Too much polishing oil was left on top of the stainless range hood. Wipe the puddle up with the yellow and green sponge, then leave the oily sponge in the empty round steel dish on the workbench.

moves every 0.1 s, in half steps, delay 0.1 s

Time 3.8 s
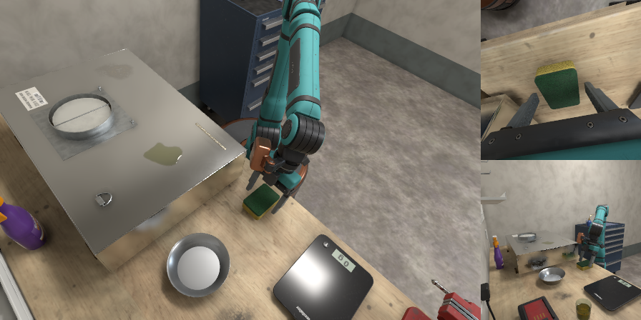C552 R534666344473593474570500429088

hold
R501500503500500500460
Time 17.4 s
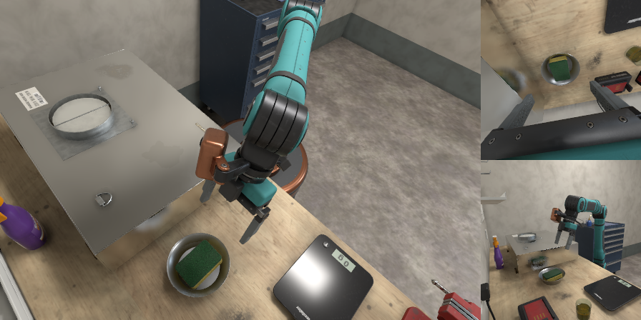C552 R505625308474593474571500429108

hold
hold
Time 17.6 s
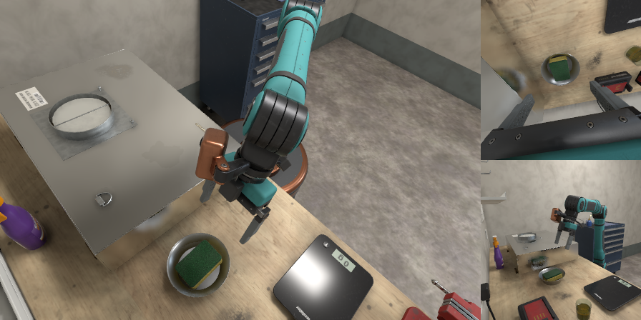C552 R505625308474593474571500429108

hold
hold
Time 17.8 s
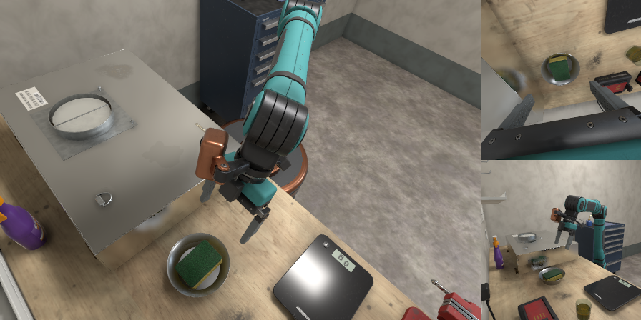C552 R505625308474593474571500429108

hold
hold
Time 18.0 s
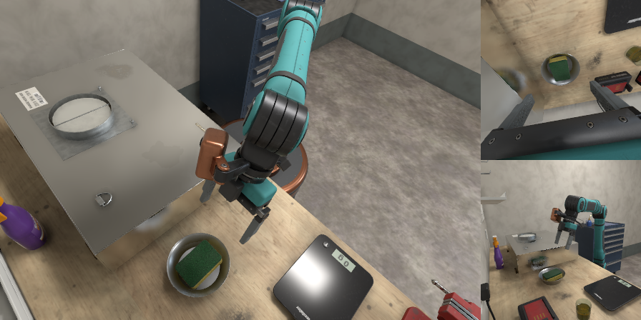C552 R505625308474593474571500429108

done
